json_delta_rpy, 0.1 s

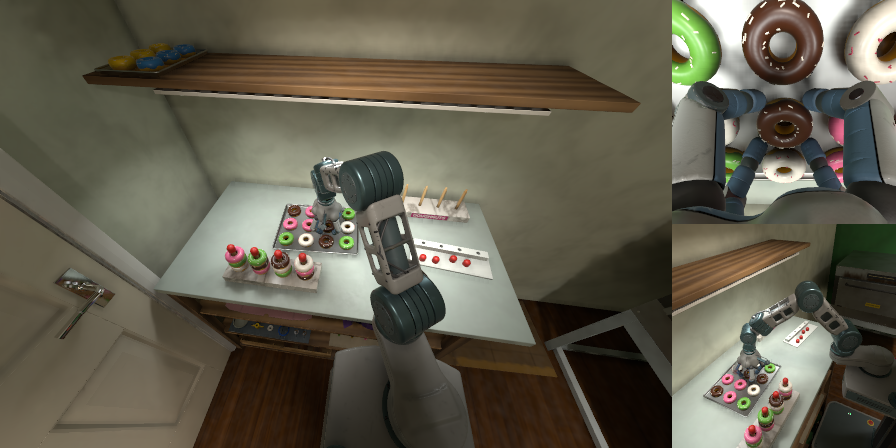R 604 287 24, 14 0 -99, 67 74 9, 60, tips 0 -38 158, 39 0 158, 0 41 157, -40 0 157. Base. Camera 18 174 707, 66 9 -75, 14 -99 0

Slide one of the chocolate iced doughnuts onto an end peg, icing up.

{"arm": {"grip": 0.26, "index": {"index_x": -1.1, "index_y": 0.0, "index_z": -0.2}, "ring": {"ring_x": 3.4, "ring_y": 0.0, "ring_z": -0.4}}}
